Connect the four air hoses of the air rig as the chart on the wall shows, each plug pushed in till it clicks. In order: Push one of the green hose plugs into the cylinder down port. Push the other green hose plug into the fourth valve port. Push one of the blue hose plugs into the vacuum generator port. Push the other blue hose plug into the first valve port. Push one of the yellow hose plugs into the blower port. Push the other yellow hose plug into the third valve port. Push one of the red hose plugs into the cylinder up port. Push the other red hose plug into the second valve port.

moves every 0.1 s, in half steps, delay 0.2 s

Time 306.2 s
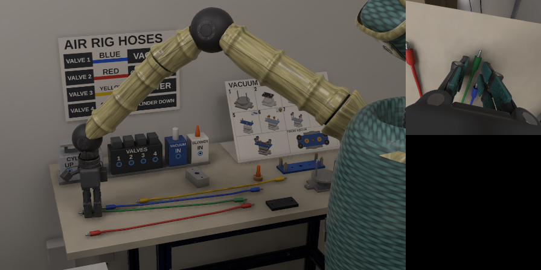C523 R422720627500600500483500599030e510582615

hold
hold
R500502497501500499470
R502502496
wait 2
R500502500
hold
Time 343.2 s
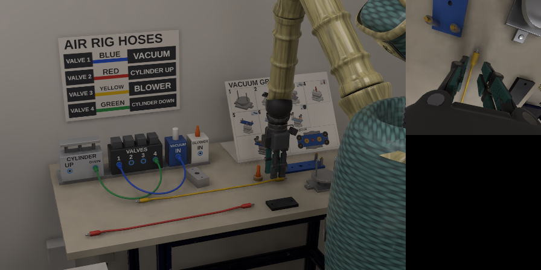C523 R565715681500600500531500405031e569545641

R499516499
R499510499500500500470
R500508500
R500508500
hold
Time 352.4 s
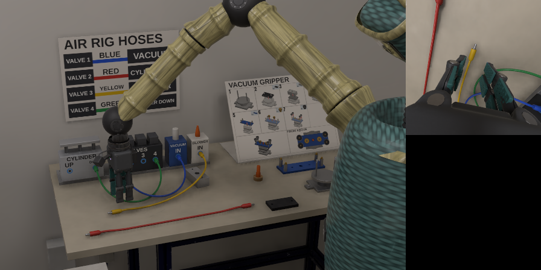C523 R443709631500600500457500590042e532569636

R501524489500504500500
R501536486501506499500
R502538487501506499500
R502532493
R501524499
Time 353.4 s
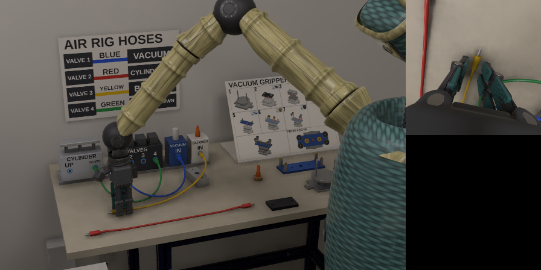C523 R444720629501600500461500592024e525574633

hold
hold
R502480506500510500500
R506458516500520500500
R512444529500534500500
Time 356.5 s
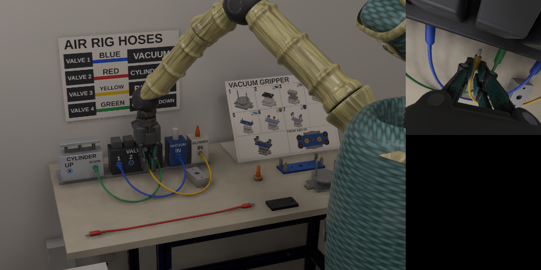C523 R459709681500600500595500532012e532568636

R494500514
R497500508
R497498505503500500500
hold
hold
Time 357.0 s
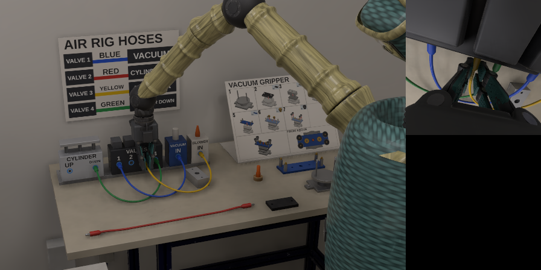C523 R457709684501600499595500532012e531571637

R497498505501500501500
R497498511
R495498515
R493498519
hold
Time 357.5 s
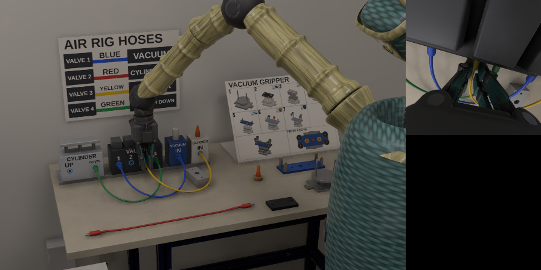C523 R456709685501600499595500532012e531571638

hold
hold
R497498505501500501518
R499498501
R500498500
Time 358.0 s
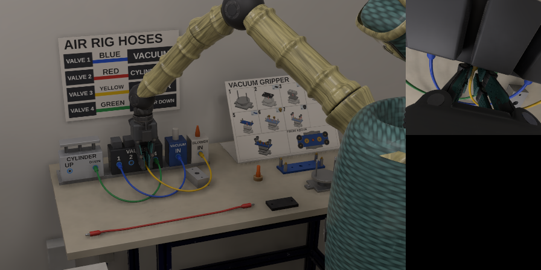C523 R456709686501600499595500532012e531572638

R502500496503500500500
R500496494
R500494494501500501500
R499482490501496504500
R497468479505490509500
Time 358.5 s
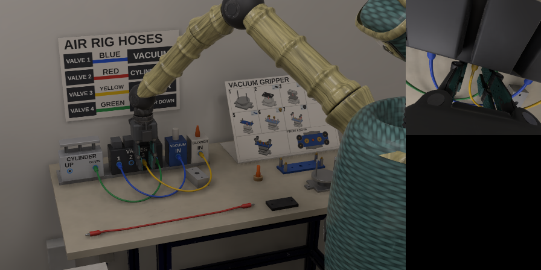C523 R456709686500600500595500531031e531571637

R490462450512478519500
R485466423518466527512
R480476402522456531500
R475486391528450531500
R471496384530444527500
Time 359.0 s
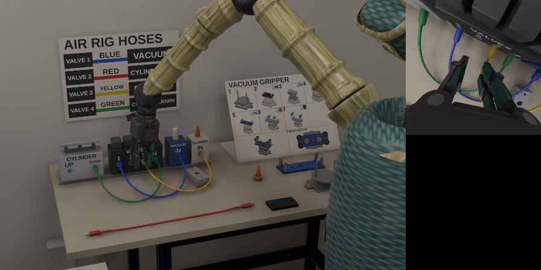C523 R453701671480597510583511554043e538557629

R468502376531440520500
R464506372531436510500
R461512372530434500500
R458520374525432489500
R458524377518434478500
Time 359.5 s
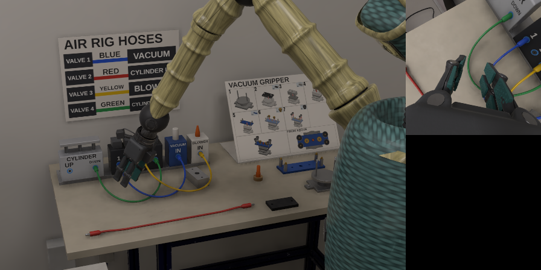C523 R444702638458589518539500592042e530551604

R458524380509438471500e480528523
R459520384504442465500e485540561
R467514403498450459500e482556583
R477510426494460454500e477566579
R488504457491474460500
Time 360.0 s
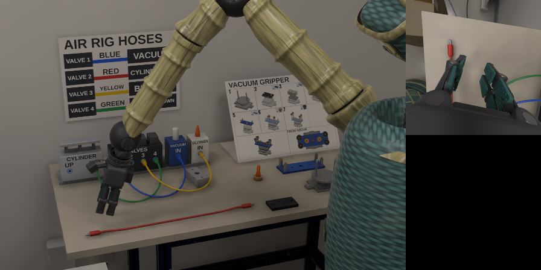C523 R434708607477597507482489598043e523559608

R496502480492484467500
R500500494494492481500
hold
hold
R501498499500500500500
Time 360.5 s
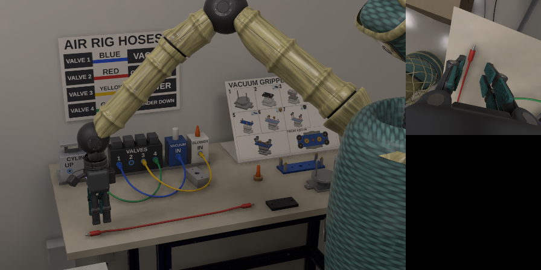C523 R432709601500600500466500594043e519570617

hold
hold
hold
R502512496500500500488
R503526492
R503536489
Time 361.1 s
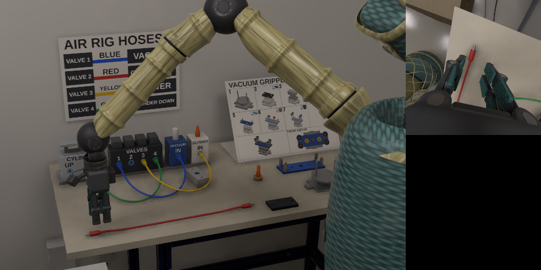C523 R432709600500600500466500594042e519570617

R503538489
R503532492
R500522497
R500514500
R501512499499500501470
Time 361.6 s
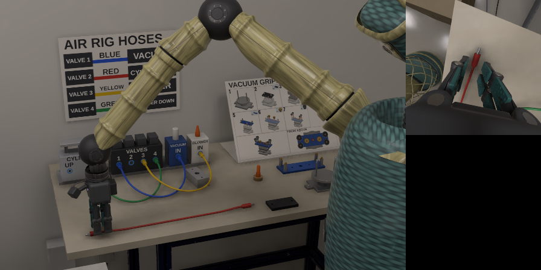C523 R433718598501600500466500594030e515574615

R501510499
R500508500
hold
hold
hold
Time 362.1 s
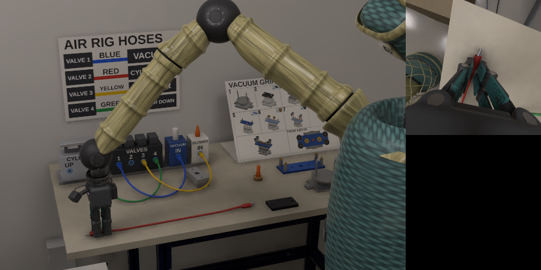C523 R433720598500600500466500594012e514575615

R498480504501502501500
R497456508502504506500
R490430525503512516500
R485420546504522523500
R473422572504532529500e545444503
R462434595502540530500
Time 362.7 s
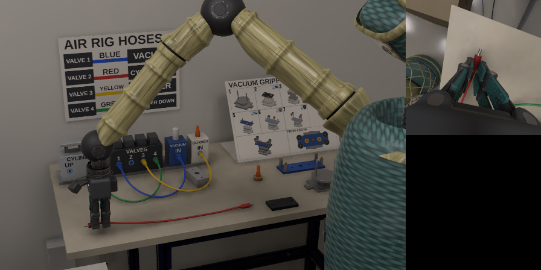C523 R431710602492600502472496596012e521565614

R455452609498546525500
R451470613495550518500
R447484606491552508500
R447496597489554499500
R452508585486554494500
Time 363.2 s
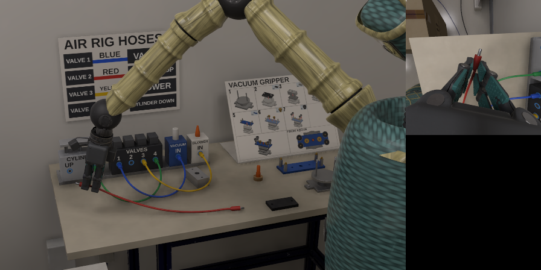C523 R422697626474596507509495599012e527561618

R455514572485554489500
R458518561487554488500
R463522554488554487500
R468524545490554485500
R472526538490554485500
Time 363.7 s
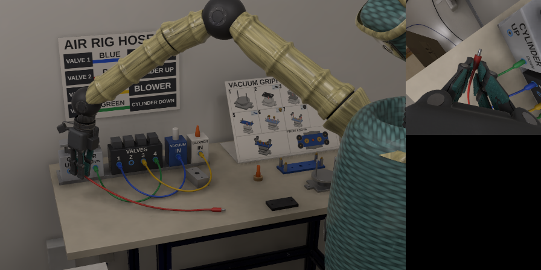C523 R408699649486599505560505580012e514581622

R478530530494554487500
R483534526494552490500e467572499
R488528516498542494500e479554503
R494520511500530497500e489532499
R500510503500516500500
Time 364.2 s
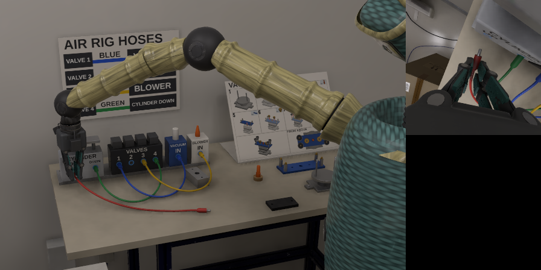C523 R402706658499600500589501545012e505597621

hold
hold
hold
hold
R494498505500502500500
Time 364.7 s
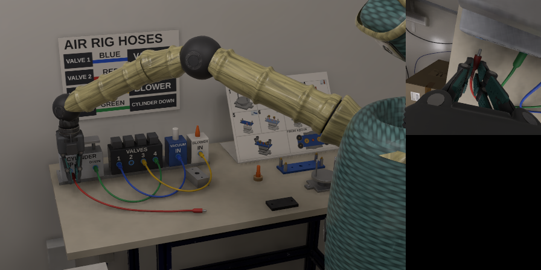C523 R401709659500600500595500532012e504601621

R488498511
R489500515
R491500516
R493500517
R495498515
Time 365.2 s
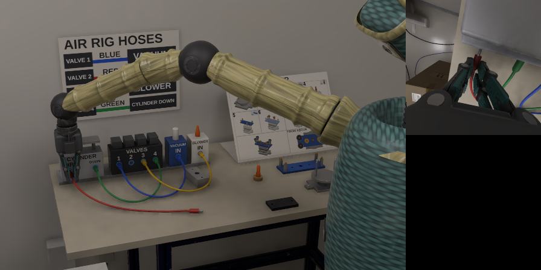C523 R399709662500600500595500531012e503606622

R497498511
hold
hold
hold
R498500507
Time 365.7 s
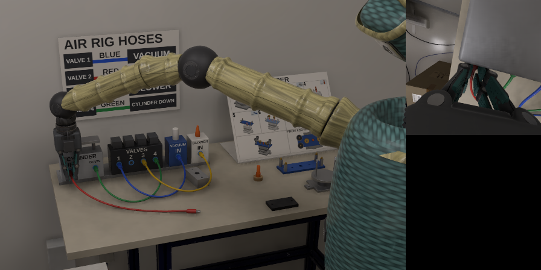C523 R398709664500600499595500531012e502608623

R496498514
R495498518
R495500521
R495500521
hold
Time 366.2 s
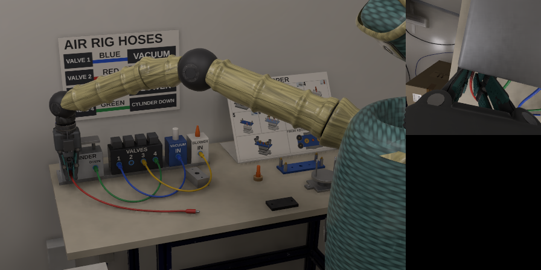C523 R397709665501600499595500531012e502611624

hold
R498500507504500502517
R499498501
hold
hold
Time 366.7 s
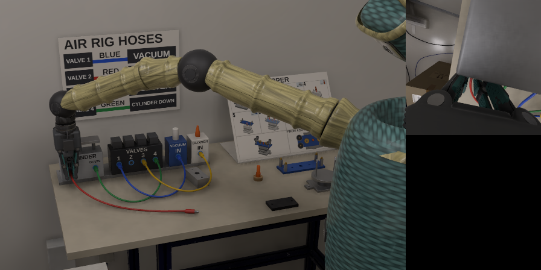C523 R397709667500600500595500531028e502611624

R502496496
R502494496
R503480489501504504500
R514466482503510513500
R527462470506518522500
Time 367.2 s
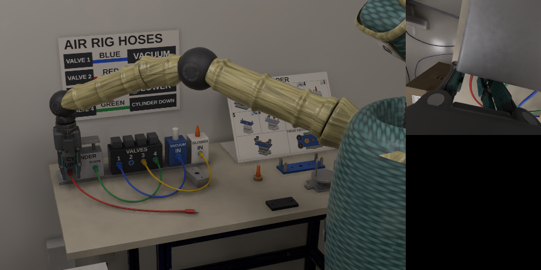C523 R397708665499600500595501530030e503607623

R536466460507524526500
R544474453507528529512
R553482448504536534500
R567486443500544540500
R584490441495552539500
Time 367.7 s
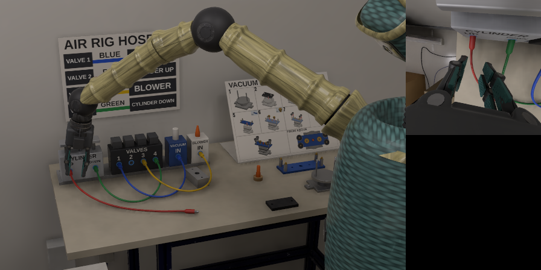C523 R407701655475596509597525507042e514576615

R599496439488558538500
R612506446480562531500
R624514456473566524500
R631518464467568514500
R632522468464568505500
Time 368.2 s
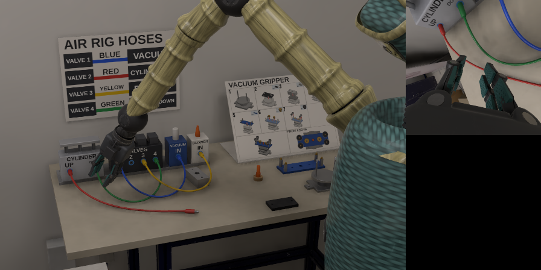C523 R431700642453587518577550459042e525556605

R632526471463568498500
R632526471464568492500
R631524467464566487500
R627522459464562478500
R606516457466554468500e475488399
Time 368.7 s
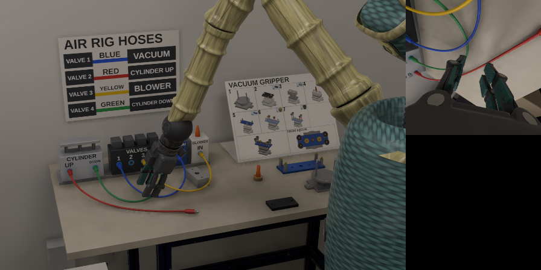C523 R471706633465592517526527407042e539544605

R579508459471544461500e451506370
R548504473477532462500e443522382
R522504486482520468500e446532412
R507502496490510480500e463526450
hold
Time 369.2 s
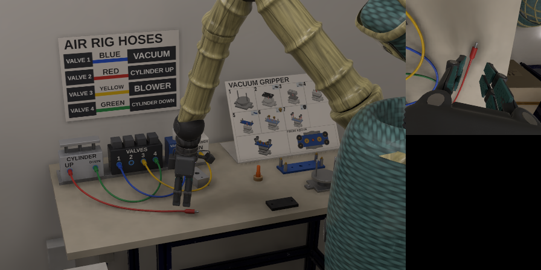C523 R490709625496600502493502400042e530545581

hold
hold
hold
R497514505499500499488
R498526510499498499500
